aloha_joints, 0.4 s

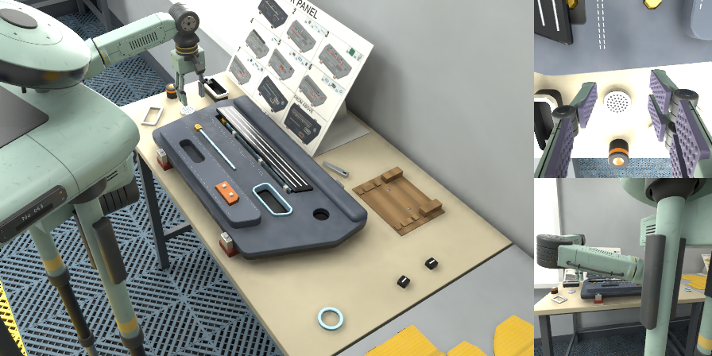R joints -72 101 80 94 78 100 85, 701 212 932, -1 0 -100, -95 33 1, 52. Torso joints 619. Base. Camera -243 -817 1903, 57 45 -69, 62 -79 0
[-1.264, 1.761, 1.388, 1.646, 1.356, 1.743, 1.483, 0.43, 0.619, 0.000, 0.000, 0.000]

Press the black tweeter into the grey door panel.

[-1.199, 1.752, 1.442, 1.275, 1.436, 1.750, 1.802, 0.43, 0.619, 0.000, 0.000, 0.000]
